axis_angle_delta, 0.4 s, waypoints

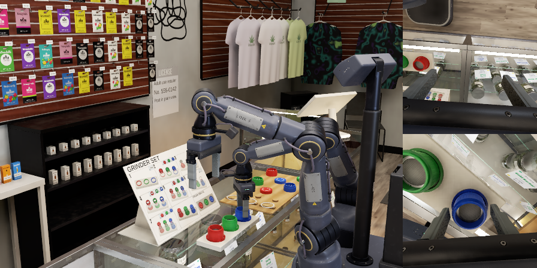R 409 52 53, 0 0 -100, 70 -71 0, 68. L 309 473 323, 0 0 -100, 0 100 0, 110. Base. Camera -368 1510 748, 54 -81 -23, -83 -55 0

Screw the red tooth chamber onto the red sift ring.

right position: 0.0 -0.3 3.4; rotation: 0.62 -0.45 0.64 0.6
left position: 0.0 0.0 0.0
base: 0.0 0.0 0.0
